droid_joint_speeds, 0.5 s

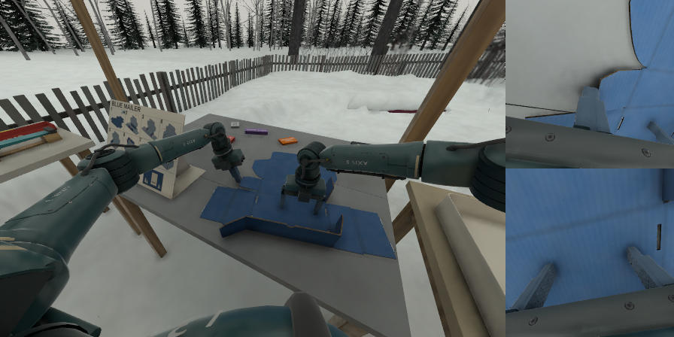R joints 98 12 -116 77 -77 68 -120, 508 -37 15, 1 0 -100, 2 -100 0, 99. L joints 76 34 -80 59 -82 78 -158, 592 204 20, 1 -36 -93, 0 -93 36, 0. Torso joints 300. Base. Head 14 37. Camera 110 22 462, 77 20 -61, 25 -97 0

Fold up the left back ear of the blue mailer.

[0.00, 0.00, 0.00, 0.00, 0.00, 0.00, 0.00, 0.09, 0.10, -0.10, 0.01, 0.09, 0.00, 0.06, 0.21, 1.00, 0.000, 0.000, 0.000, -0.002, 0.00, 0.00]
